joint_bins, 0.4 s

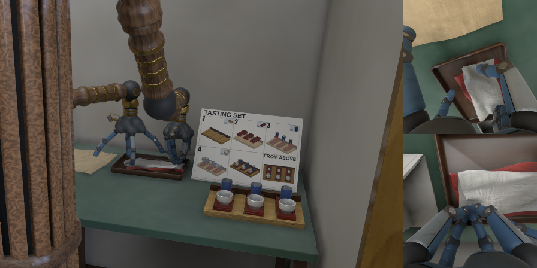R joints 4 30 -10 58 5 -88 -40, 754 -226 29, 0 0 -100, 71 70 0, 0, tips 0 -8 179, 11 0 180, 0 7 181, -11 0 180. L joints -9 29 -26 65 12 -90 -120, 688 -33 50, 2 0 -100, 89 46 2, 85, tips 0 35 179, 139 0 161, 0 -70 179, -139 0 161. Torso joints 561. Base. Camera -776 -558 617, 95 14 -28, 17 -98 6

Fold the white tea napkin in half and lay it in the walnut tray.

128 128 128 128 128 128 128 0 128 128 128 128 128 128 128 128 128 128 128 128 128 128 128 128 128 128 128 94 128 124 128 128 128 128 128 134 130 128 128 128 128 128 128 128
